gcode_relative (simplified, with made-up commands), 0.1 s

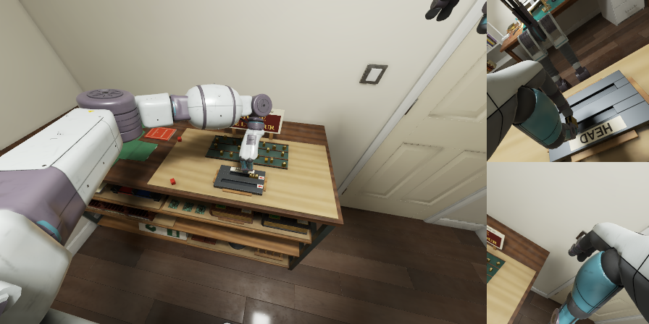R 630 -289 583, 0 0 -100, 100 0 0, 119, tips 21 -14 152, 30 130 154, 6 130 155. L 615 94 80, 0 -1 -100, 100 6 0, 3, tips 21 -41 153, 24 -73 155, 9 -56 79. Base. Head 12 47. Camera 152 16 627, 66 14 -74, 20 -98 0

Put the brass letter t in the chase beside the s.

T2 G91 G1 X-0.3 Y0.3 Z-1.5 A0.0 B0.3 C-0.2 S0.0
